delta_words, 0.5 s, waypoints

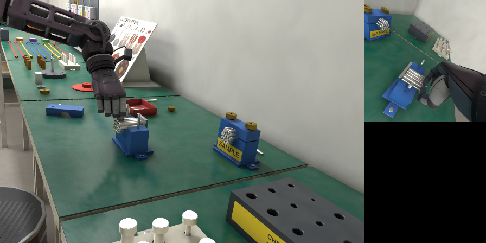R -119 245 680, 13 99 6, 46 0 -89, 0, tips 15 27 91, 16 44 91, 5 37 57, -8 35 51, -18 34 47. Base. Camera 312, 4 32 95, 99 -11 0

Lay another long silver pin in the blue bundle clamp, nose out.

R left 7 up 31 away 6 open 10t500496500i499511500m500500503r500499502l500500501 B500500500
